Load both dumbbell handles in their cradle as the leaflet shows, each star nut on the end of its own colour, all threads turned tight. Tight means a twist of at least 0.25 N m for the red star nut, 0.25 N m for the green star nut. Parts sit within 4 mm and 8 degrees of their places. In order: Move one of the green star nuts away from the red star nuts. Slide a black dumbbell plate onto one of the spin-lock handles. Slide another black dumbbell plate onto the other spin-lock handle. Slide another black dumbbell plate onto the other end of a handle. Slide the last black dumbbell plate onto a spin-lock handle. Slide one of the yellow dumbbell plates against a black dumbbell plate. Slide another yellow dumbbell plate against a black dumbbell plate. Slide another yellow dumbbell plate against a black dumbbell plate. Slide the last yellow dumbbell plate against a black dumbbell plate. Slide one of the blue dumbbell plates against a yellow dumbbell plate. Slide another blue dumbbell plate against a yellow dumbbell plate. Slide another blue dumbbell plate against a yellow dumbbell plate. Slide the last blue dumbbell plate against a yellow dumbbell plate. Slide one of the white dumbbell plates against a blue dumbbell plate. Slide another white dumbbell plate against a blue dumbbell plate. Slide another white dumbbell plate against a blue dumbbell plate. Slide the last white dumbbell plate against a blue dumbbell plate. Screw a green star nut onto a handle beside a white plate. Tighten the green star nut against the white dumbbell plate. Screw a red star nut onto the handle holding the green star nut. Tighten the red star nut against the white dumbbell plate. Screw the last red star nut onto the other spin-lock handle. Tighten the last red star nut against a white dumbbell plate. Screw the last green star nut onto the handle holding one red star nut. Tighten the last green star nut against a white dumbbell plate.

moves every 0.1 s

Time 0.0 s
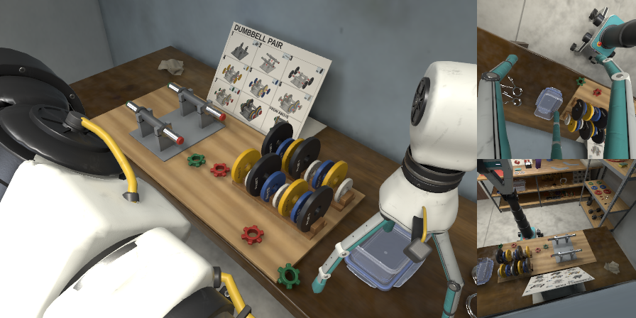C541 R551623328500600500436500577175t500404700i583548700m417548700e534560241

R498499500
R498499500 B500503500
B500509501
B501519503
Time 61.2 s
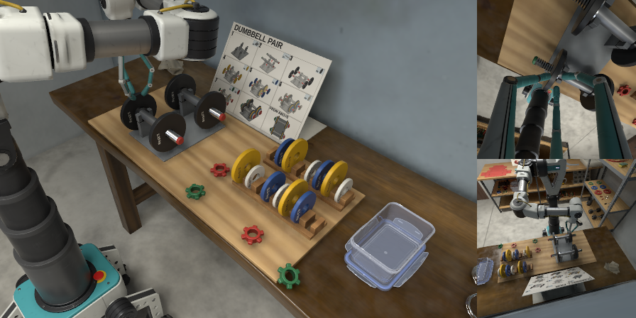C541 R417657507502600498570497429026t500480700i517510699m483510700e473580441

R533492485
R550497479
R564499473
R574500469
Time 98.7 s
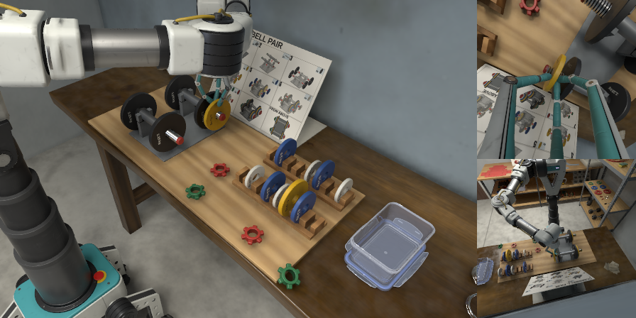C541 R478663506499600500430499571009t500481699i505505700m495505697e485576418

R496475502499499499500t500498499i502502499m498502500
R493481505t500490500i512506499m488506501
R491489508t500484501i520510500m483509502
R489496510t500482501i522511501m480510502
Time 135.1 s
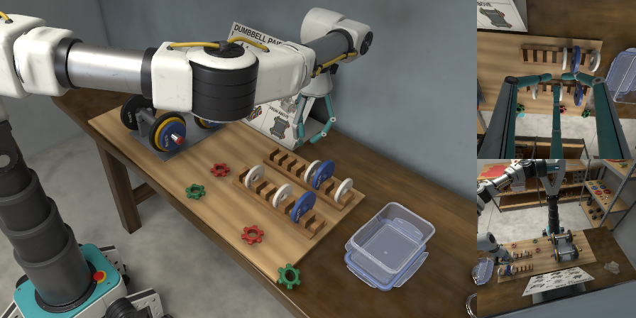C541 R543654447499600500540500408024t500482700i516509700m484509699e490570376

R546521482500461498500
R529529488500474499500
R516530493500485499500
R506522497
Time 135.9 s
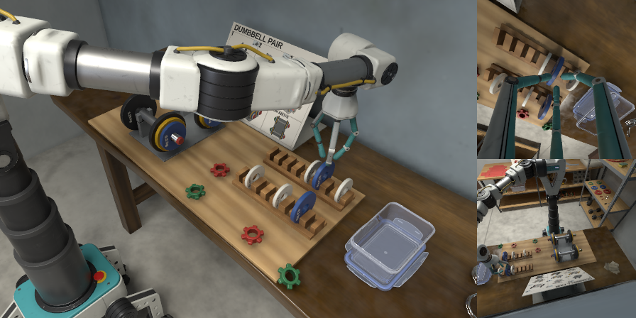C541 R557666442500600500571500430024t500482700i516509700m484509699e490576384

hold
R498506500
R498514500500500499500t500503500i497499500m502499500
R498521500t500505500i496497500m504498500
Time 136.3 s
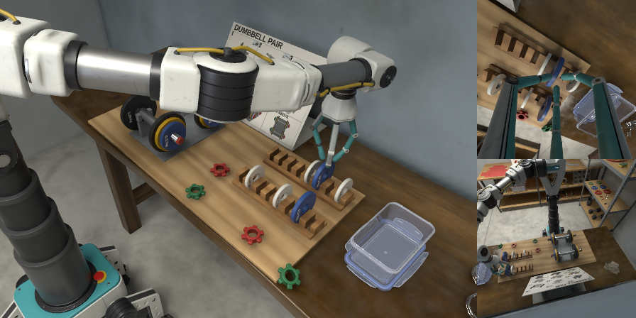C541 R557668442500600500571500430021t500484700i514509700m485509699e490577384

R498522500t500505500i496497500m504498500
R498515499t500501500i496497500m504498500
R498508499t500504498i496497498m504497498
Rt500512495i487492494m512492494
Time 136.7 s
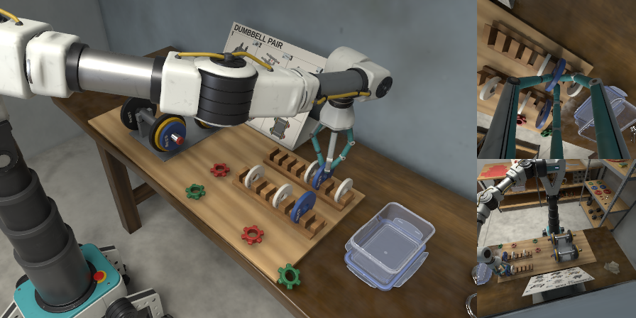C541 R557673442500600500571500430012t500486699i510506699m490507698e490579385

Rt500520493i479487490m520488491
Rt500521492i479485489m520486490
Rt500521492i485485492m515486492
Ri488485493m511486494
Rt500520493i488484493
Rm510485494
Ri489483492
hold
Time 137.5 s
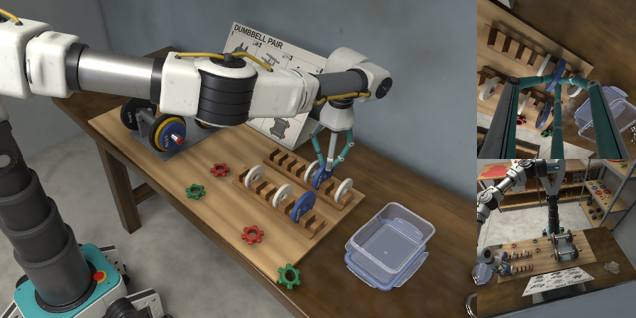C541 R557674442500600500571500430004t500487699i503505697m497505696e490579385

R498496500t500521492i490483492m509484493
R498492500
R498480500i491483493m508484494
R498465500
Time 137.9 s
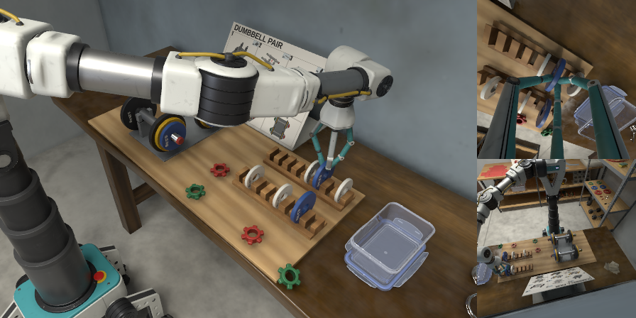C541 R557672442500600500571500430003t500486699i503505697m497505696e490579384

R498447500
R496434501i492482493m506484494
R492425505
R485425512i484488491m515489492
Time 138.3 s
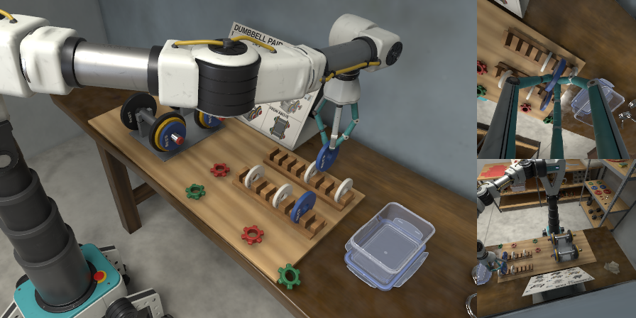C541 R556653443501600500571500430003t500486699i503504697m497504696e491571381

R474433522e502472501
R464445531
R455461541
R449474547
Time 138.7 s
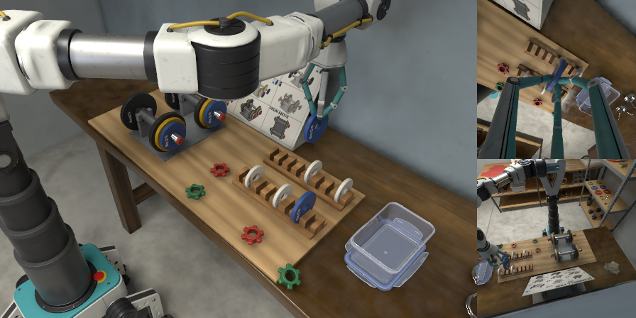C541 R546637452501600500571499430004t500487699i503505697m497505696e491563380

R445486550
R444492551
R443496551
R443497552
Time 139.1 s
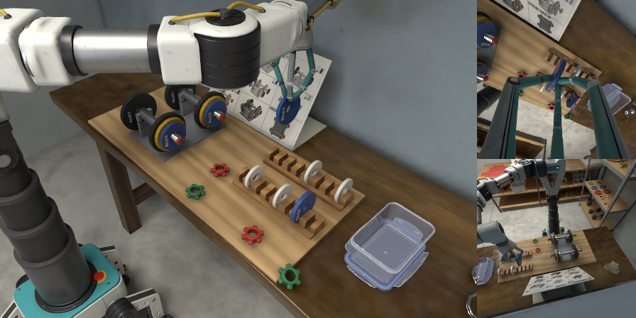C541 R529635468501600500571499430004t500487699i503505697m497505696e491562386

R443497552
R443497552
R443497552e498500538
R443497551e496498539
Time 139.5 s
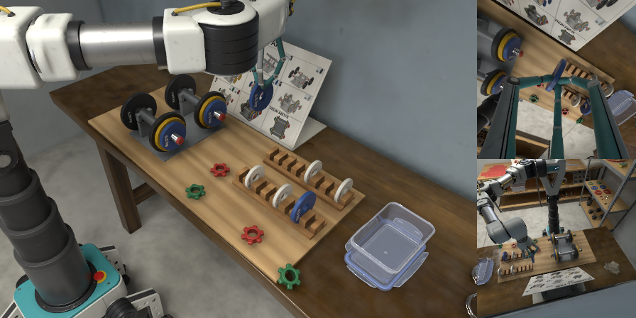C541 R511635485501600500571499430004t500487699i503505697m497505696e491563396

R444497551e495498542
R443497551
R443498551
R444496552
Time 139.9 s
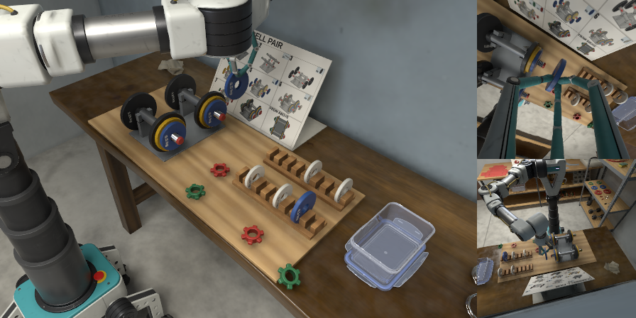C541 R494635501501600500571499430004t500487699i503505697m497505696e489562410

R444496552
R444496552
R443497551
R444497552
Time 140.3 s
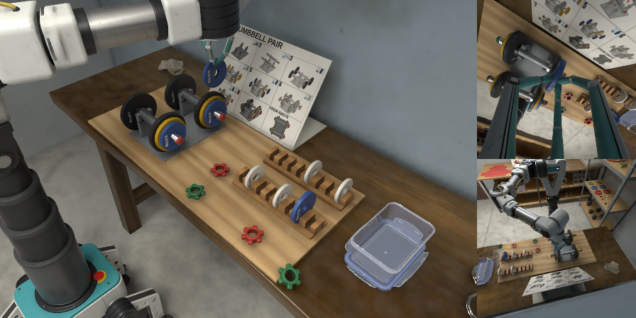C541 R476635517501600500571499430004t500487699i503505697m497505696e483562426

R443497551
R444497552
R443497551
R444498551
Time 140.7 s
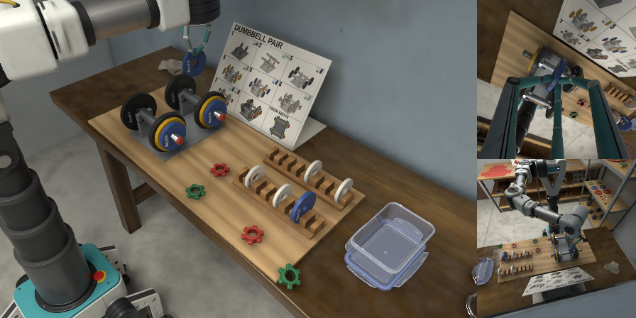C541 R459635533500600499571499430004t500487699i503505697m497505696e474562443

R443498551501500500500
R444499551
R444505551
R447513549
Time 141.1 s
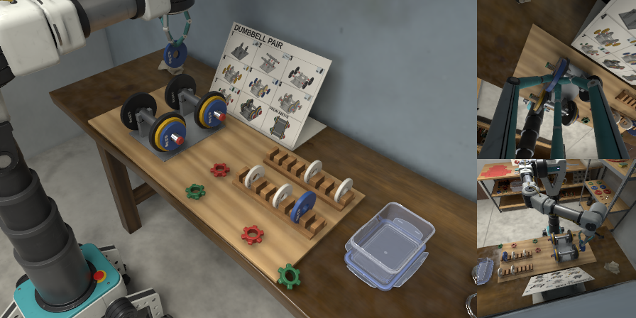C541 R442636549500600500571500430004t500487699i503505697m497505696e459563459

R453528543
R461542535501500500500
R472555524
R482562514
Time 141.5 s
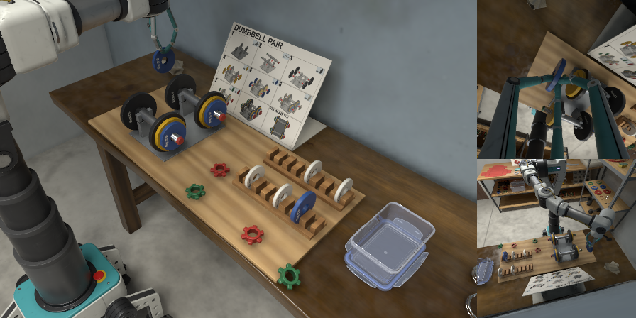C541 R430650560500600500571500430004t500487699i503505697m497505696e443569471

R491557506
R496545502
R498527500
hold
